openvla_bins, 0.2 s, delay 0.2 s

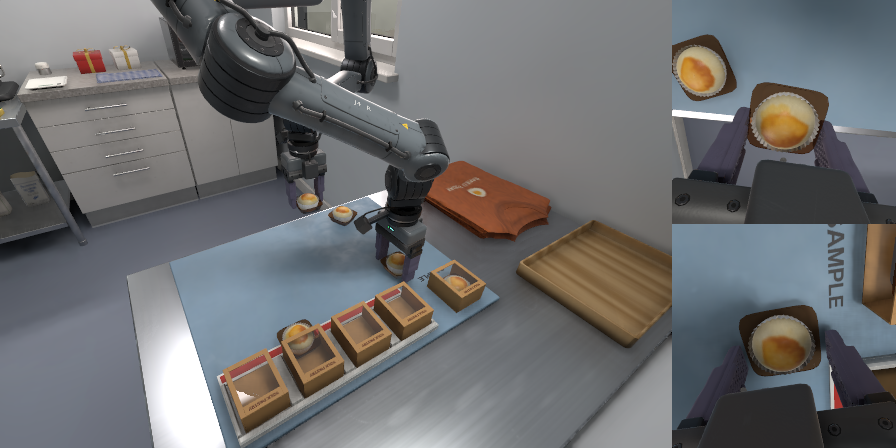R 128 87 721, -1 81 59, 56 50 -66, 74. L -75 -63 822, -1 80 59, -89 27 -38, 61. Base. Camera 532, 1 -80 -59

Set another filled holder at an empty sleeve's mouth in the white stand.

128 128 128 128 128 128 159 128 128 128 128 128 128 154 128 128 128
